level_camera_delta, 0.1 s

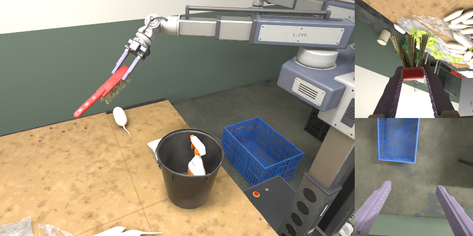R 523 486 1676, 0 100 0, -91 0 -42, 80. L -217 397 822, -53 62 -58, 85 36 -39, 36. Camera 1705, 0 59 81, 100 0 0

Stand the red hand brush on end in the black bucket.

R500500500500500500500 L526509511514485506485
